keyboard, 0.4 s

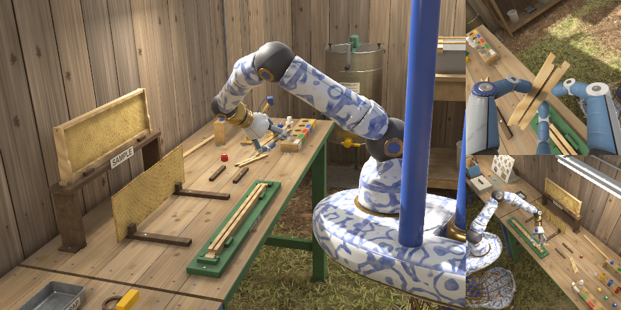R 116 546 1607, 67 60 44, 10 52 -85, 32, tips 0 -28 132, 18 12 132, -20 12 132. Base. Camera 726, -2 35 94, 100 6 0

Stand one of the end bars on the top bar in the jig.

> a8 r7 s8 q11 l12 x15
